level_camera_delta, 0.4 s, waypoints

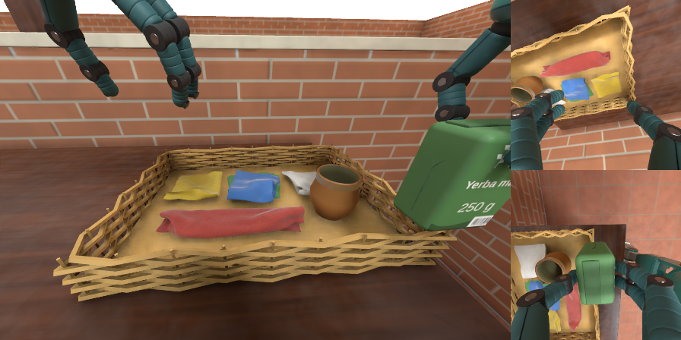R 217 48 154, 0 100 0, 10 0 -100, 45, tips 0 -31 145, 12 31 146, -12 31 146. L -130 9 218, 6 94 34, -97 -3 26, 90, tips 0 54 145, 12 -53 147, -12 -53 147. Base. Head 0 29. Camera 263, 0 48 88, 100 0 0

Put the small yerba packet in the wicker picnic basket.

R494509544501502500485t500517495i500486497m500486497 L500500500500500500501t500500500i500500500m500500500 B500500500
